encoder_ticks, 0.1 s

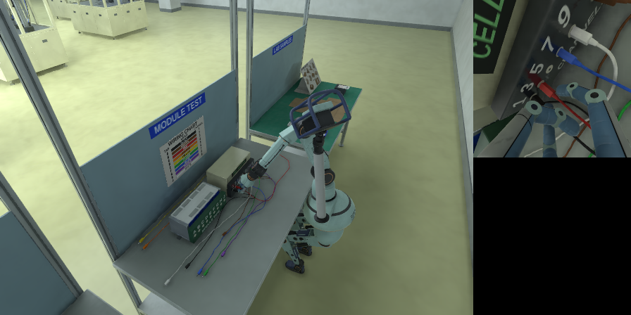R joints -42 11 120 -65 31 -86, 417 266 63, 53 0 -85, -85 -1 -53, 30, tips 0 28 102, 18 6 143, -20 4 141. Torso joints 130. Base. Camera -256 1433 1350, 41 -68 -61, -86 -50 -1
1567,2172,3409,1304,2399,1075,30,0,28,102,18,6,143,-20,4,141,130,0,0,2048

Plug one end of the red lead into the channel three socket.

1557,2168,3421,1278,2406,1110,30,0,28,102,18,6,143,-18,10,143,130,0,0,2048
